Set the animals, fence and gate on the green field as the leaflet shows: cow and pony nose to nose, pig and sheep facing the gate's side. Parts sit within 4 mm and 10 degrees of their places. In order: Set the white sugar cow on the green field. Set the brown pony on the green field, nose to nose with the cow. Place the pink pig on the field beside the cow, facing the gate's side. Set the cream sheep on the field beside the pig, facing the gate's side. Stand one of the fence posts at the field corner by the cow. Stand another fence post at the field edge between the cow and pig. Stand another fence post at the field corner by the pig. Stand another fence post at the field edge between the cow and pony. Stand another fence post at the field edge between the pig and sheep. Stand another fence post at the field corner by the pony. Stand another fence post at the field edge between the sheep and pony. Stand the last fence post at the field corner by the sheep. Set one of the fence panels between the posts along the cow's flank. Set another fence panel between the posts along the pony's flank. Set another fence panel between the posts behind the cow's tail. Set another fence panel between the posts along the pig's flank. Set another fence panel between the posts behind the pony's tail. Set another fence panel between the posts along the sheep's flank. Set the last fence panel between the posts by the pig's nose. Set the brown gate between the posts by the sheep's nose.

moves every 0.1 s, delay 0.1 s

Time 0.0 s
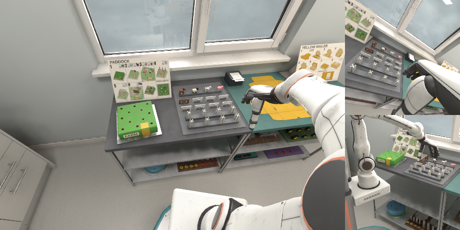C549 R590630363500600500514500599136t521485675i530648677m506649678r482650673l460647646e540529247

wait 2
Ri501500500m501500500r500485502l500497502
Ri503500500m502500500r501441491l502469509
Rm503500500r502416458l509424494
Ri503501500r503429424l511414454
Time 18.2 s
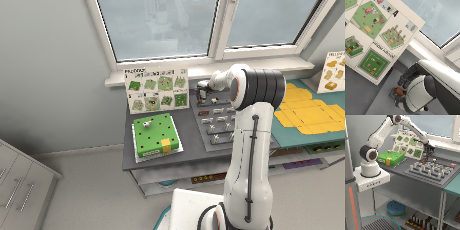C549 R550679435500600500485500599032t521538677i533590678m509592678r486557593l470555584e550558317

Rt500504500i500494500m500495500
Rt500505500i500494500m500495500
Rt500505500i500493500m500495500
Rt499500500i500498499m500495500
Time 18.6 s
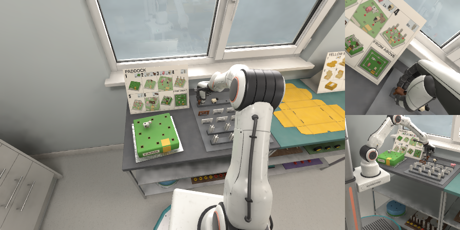C549 R550679435500600500485500599022t521542677i534584679m509587678r486557593l470555584e550558317

Rt500503499i500496498m500499499
Rt501507498i499496498m500498498r500501498l500501498
Rt501512497i499494498m500498498r500500496l501501496
Rt501512497m500496498r500500496
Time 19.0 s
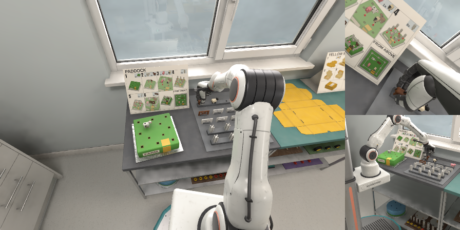C549 R550679435500600500485500599020t521543677i534583678m509585678r486557592l470556583e550558317

R501494499r500500496l501501496
R501486499r500500496l501501497
R498477497r500501496l501501497
R492470493500502500500r500501496l500501497
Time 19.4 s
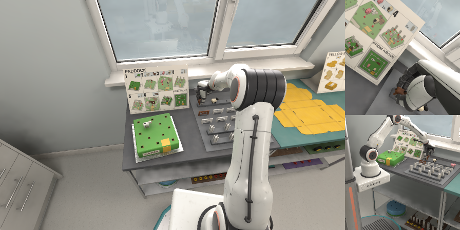C550 R550676435500600500485500599019t521544676i534583678m509585677r486557588l470557579e550557316

R487472489500505500500
R485483486500508500500r500501496l500501497
R484493486499511500500
R486496488499511500500r500501497l500501497
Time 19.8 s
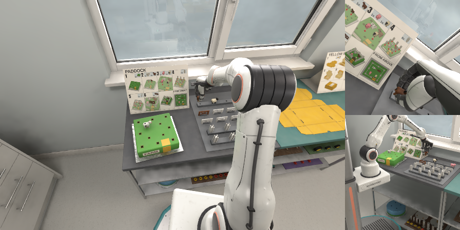C549 R545666431500600501493499600019t521544676i534583678m509585677r486558584l470558576e547550309

R488497490500511500500r499502498
R490497491500512500500
R489497490499512500500
R489497491499513499500t502510497r500502499
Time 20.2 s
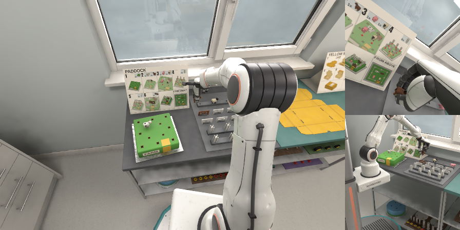C549 R539665426499600501513499599019t521544676i534583678m509585677r486560580l469559573e541546304

R490498491499515499500
R489498491500516500500
R489498490500517500500
R489498489500518499500
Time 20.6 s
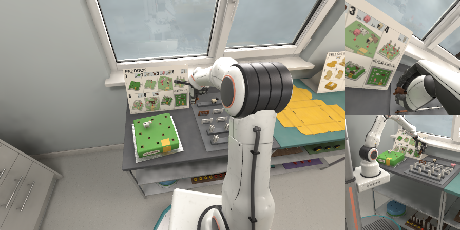C549 R534664422499600501536500593019t521544676i534583678m509585677r486561580l469559572e537545302

R488498489499519499500
R488498489499518499500
R489499490499518499500
R488498489499518500500
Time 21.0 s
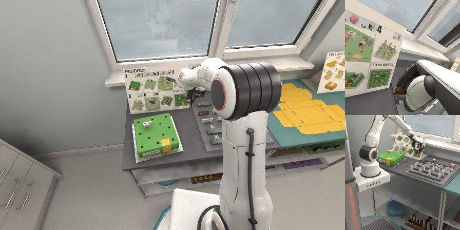C549 R530664419500600501558499582019t521544676i534583678m509585677r486561580l469559572e533545302

R488498489499518500500
R489499489499518500500
R488499489499518500500
R488498489499518500500
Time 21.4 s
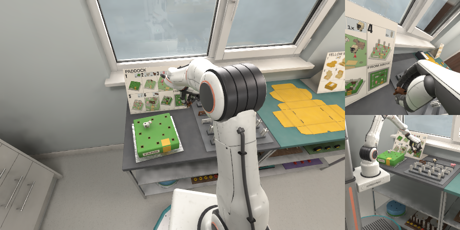C549 R524663414500600501581499559019t521544676i534583678m509585677r486561580l469559572e526548303

R489498489499518500500
R489499489498518500500
R489499489498518500500
R488499489499518500500
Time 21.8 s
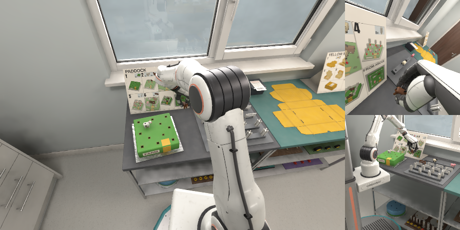C549 R520662410500600502593499538019t521544676i534583678m509585677r486561580l469559572e523550306

R488499489499518500500
R488499489499518501500
R489499489498519501500
R489498489498518500500
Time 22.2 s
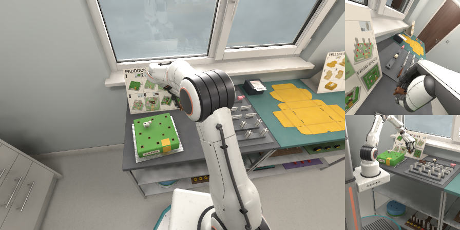C549 R515662406501600502599499510019t521544676i534583678m509585677r486561580l469559572e518555309

R488499489499518500500
R488499489499518501500
R489499489499518501500
R489499489499518501500
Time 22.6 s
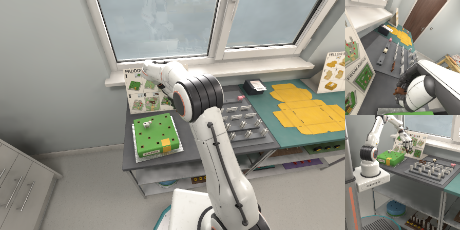C549 R509661401501600501598499479019t521544676i534583678m509585677r486561580l469559572e514562314

R489499489499519501500
R489498489499518501500
R489499489499518501500
R488499489499518501500
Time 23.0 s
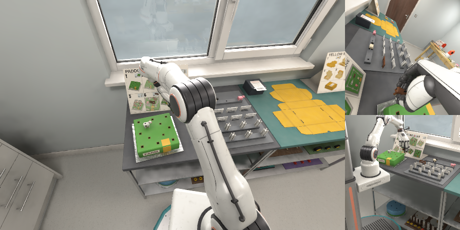C549 R504660397502600501589499455019t521544676i534583678m509585677r486561580l469559572e513566317

R489499489499518501500
R489498489499518501500
R489498489499518502500
R489498489499518502500
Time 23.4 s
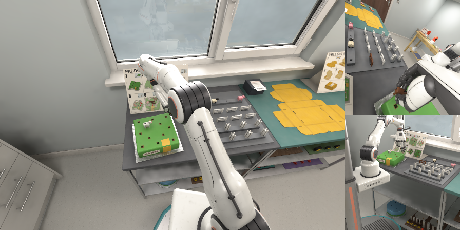C549 R498659392502600500571499429019t521544676i534583678m509585677r486561580l469559572e512572321

R489498489500518501500
R488498488500518501500t503510498i498493498
R487498487499518501500
R484498485499518501500
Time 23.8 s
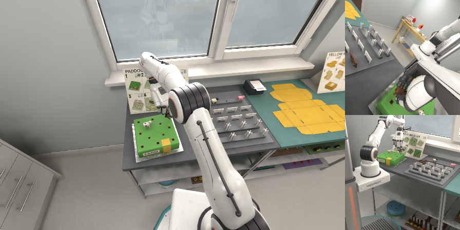C549 R493659388501600500548499413019t522544676i534583678m509585677r486561580l469559572e512573322

R480499482500518501500
R480500481500513501500
R483502483500507501500
R490501490500503501500
